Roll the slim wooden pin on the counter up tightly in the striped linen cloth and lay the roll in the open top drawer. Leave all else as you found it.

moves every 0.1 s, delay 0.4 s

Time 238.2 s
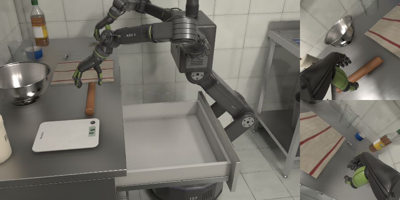C531 R432641659500600500401500488023t515529623i521566625m504568625r488569622l472571609e484611732 L435642531500600500600500505066t515494624i521413625m504412625r488412622l472410609e529579501

R501498500 L501498500
hold
L501498501
hold
hold
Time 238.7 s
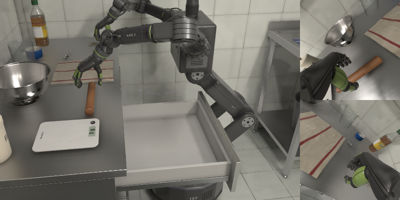C531 R432641659500600500401500488027t515526624i521568625m504568626r488569622l472571609e484610732 L435642531500600500600500505066t515494624i521413625m504412625r488412622l472410609e529579501

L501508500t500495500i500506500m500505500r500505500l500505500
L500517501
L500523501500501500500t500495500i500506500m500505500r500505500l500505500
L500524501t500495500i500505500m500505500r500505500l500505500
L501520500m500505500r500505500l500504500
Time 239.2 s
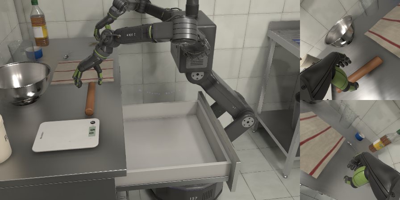C531 R432641659500600500401500488027t515526624i521568625m504569626r488569622l472571609e484610732 L435642531499600500600501505066t515494624i521413625m504413625r488412622l473411609e529579501

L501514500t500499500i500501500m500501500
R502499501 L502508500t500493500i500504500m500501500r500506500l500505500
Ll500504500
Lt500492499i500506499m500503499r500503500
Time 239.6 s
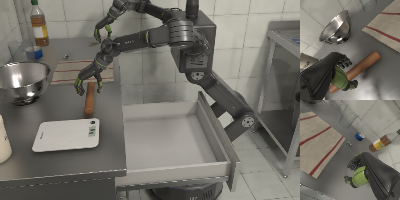C531 R432641659500600500401500488027t515526624i521568625m504569626r488569622l472571609e484610732 L435653531500600500600500504052t515487624i521421625m504420625r488419622l473418609e526581501

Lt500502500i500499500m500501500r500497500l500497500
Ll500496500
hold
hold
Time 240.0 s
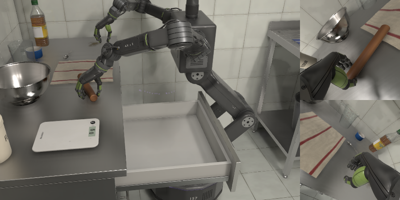C531 R432641659500600500401500488027t515526624i521568625m504569626r488569622l472571609e484610732 L435656531500600500600500504043t515481624i521424625m504421625r488425622l473423609e525582501

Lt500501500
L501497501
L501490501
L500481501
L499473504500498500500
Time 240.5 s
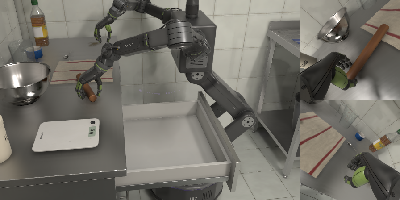C531 R432641659500600500401500488027t515526624i521568625m504569626r488569622l472571609e484610732 L435656531500600500600500504046t515483624i521422625m504422625r488422622l473420609e525582501

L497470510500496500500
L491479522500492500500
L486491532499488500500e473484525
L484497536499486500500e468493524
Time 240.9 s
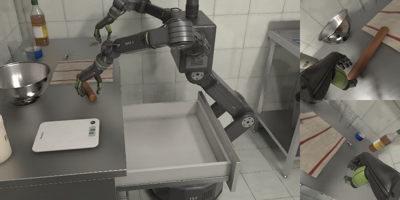C531 R432641659500600500401500488027t515526624i521568625m504569626r488569622l472571609e484610732 L435650531500600500600500505047t515484624i521422625m504422625r488422622l473420609e526579502

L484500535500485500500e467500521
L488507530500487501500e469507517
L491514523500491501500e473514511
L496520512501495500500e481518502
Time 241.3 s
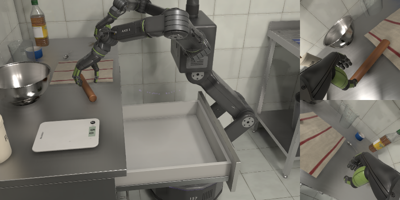C531 R432641659500600500401500488027t515526624i521568625m504569626r488569622l472571609e484610732 L431643540500600500599500516047t515484624i521422625m504422625r488422622l473420609e520574508

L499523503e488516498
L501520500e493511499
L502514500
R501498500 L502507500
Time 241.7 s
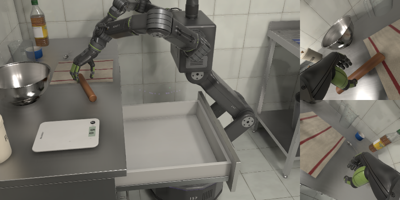C531 R432641660500600500401500488027t515526624i521568625m504569626r488569622l472571609e484610732 L425647553500600499594500534047t515484624i521422625m504422625r488422622l473420609e507576516

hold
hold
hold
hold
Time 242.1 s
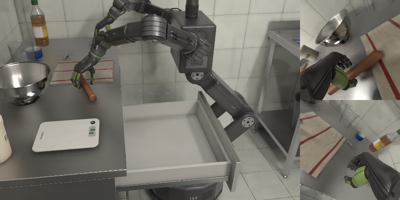C531 R432641659500600500401500488027t515526624i521568625m504569626r488569622l472571609e484611732 L424656554500600500593499536047t515484624i521422625m504422625r488422622l473420609e503581515

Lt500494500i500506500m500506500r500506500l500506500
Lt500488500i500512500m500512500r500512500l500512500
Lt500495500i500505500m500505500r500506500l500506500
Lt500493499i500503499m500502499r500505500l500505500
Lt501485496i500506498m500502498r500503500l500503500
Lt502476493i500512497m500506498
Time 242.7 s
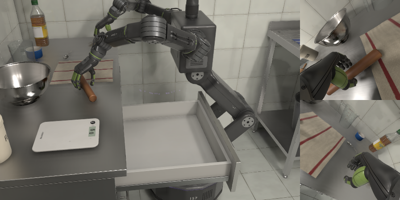C531 R432641659500600500401500488027t515526624i521568625m504569626r488569622l472571609e484610732 L424656554500600500593500535036t515479624i521428625m504428626r488428622l472426609e503582515

L501498500t502478493i499513497
L500490503t502479493i499514496m500507498r500505499l500502500
L500481509500501501500t502479493i499515496
L500479524499504501500t501483495m500507498l500502500
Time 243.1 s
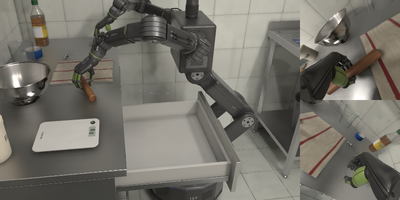C531 R432641659500600500401500488027t515526624i521568625m504569626r488569622l472571609e484610732 L424656554500600500593500536028t515473624i521430625m504430624r488432622l472431609e503582515

L499485538499507500500t500496499i500503500m500503500l500499500e486502513
L497492546500508499500t500499501i500501501m500502501r500499500e476526506
L498499538500507499500t498518506i501493503m500496503r500497501e476537500
L500500517i501492503e488522499
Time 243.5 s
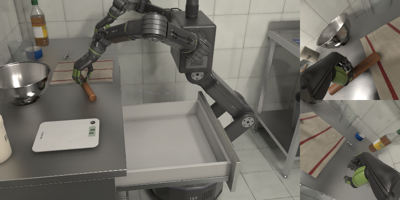C531 R432641659500600500401500488027t515526624i521568625m504569626r488569622l472571609e484610732 L424651557500600500594500534000t517455618i520442622m504437623r488437621l472433609e504580516

hold
L502498500501500501500r500499500
hold
hold
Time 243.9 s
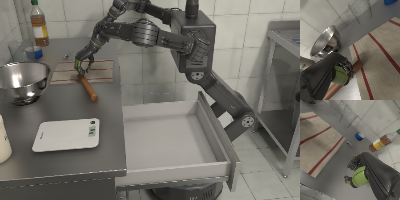C531 R432641660500600500401500488027t515526624i521568625m504569626r488569622l472571609e484610732 L423649574501600499597500524009t516462622i521439624m504437625r488435622l472432609e495588520

L501493497t500502500i500498500m500498500r500498500l500498500
L502487493500499500500t500514500i500486500m500486500r500486500l500486500
L503488482500497500500t501517500i500484500m500484500r500485500l500484500
L504494471500495500500e515492488
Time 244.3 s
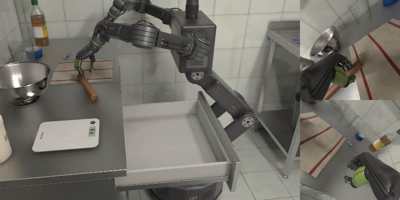C531 R432641659500600500401500488027t515526624i521568625m504569626r488569622l472571609e484610732 L423648574500600500597500524022t515472624i521434625m504434625r488434622l472432609e495589519

L505498466500494500500t500506500r500495500e516494487
L504499468500494500500
L503499476500496500500
L503499484500497500500
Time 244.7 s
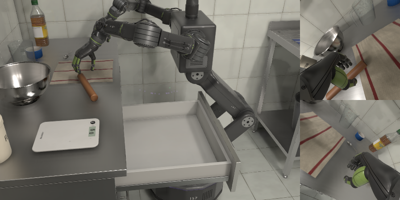C531 R432641660500600500401500488027t515526624i521568625m504569626r488569622l472571609e484610732 L424645569500600500596500527049t515485624i521421626m504421626r487421622l472418610e497587517

L502499492
hold
L501499500
hold
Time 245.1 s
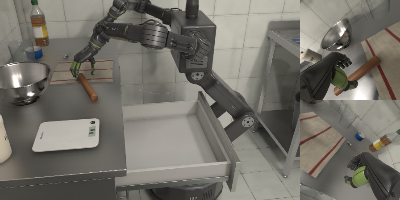C531 R432641659500600500401500488027t515526624i521568625m504569626r488569622l472571609e484610732 L425644557500600500594500534055t515489624i521418625m504418626r487418622l472416609e504586512

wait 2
L501507501t500496500i500501500m500501500r500504500l500504500
L501516501t501487499i500506499m500503499
L500522501500499500500t500495500i500502500m500502500
L500522501t501487498i500507499m500505499
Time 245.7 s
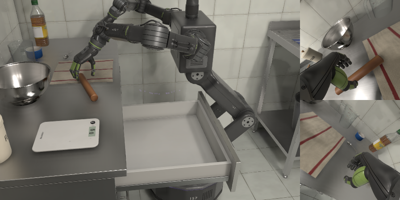C531 R432641659500600500401500488027t515526624i521568625m504569626r488569622l472571609e484610732 L425645555500600500594500535055t515489624i521418625m504418626r487418622l472416609e505587511

L501519500t500504500i500500501m500502500e496501503
L502514500e497498504
L501506500t499508501i500498500e498499502
Le499500501
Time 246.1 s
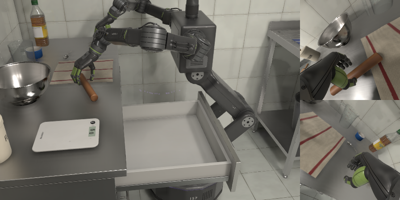C531 R432641659500600500401500488027t515526624i521568625m504569626r488569622l472571609e484610732 L425652556500600500593500536044t515480624i521421625m504420625r487422622l472420609e503588511

Lt500501500
hold
hold
hold
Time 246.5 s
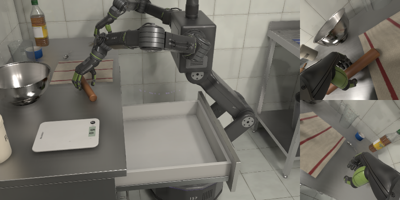C531 R432641659500600500401500488027t515526624i521568625m504569626r488569622l472571609e484610732 L425658556500600500593500536046t515484624i521422625m504422625r487422622l472420609e502589512

hold
Lt500488500i500511500m500511500r500512500l500511500
hold
Lt500496500i500504500m500504500r500505499l501505500
